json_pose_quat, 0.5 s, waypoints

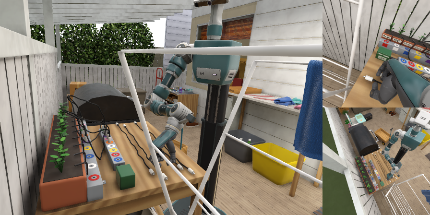R 532 97 31, 15 34 -93, 90 -43 -1, 10, tips 17 30 107, 18 65 108, 6 44 74, -10 40 66, -21 39 60. Base. Camera 1053 484 421, -76 -61 -25, -64 77 6
{"arm": {"position": [0.532, 0.097, 0.031], "rotation": [0.103, -0.830, -0.524, -0.158], "gripper": 0.010, "thumb": [0.017, 0.030, 0.107], "index": [0.018, 0.065, 0.108], "middle": [0.006, 0.044, 0.074], "ring": [-0.010, 0.040, 0.066], "little": [-0.021, 0.039, 0.060]}, "base": [0.000, 0.000, 0.000]}

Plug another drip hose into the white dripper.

{"arm": {"position": [0.546, 0.111, -0.004], "rotation": [0.086, -0.813, -0.548, -0.179], "thumb": [0.018, 0.029, 0.106], "middle": [0.006, 0.043, 0.075], "ring": [-0.010, 0.040, 0.067]}}
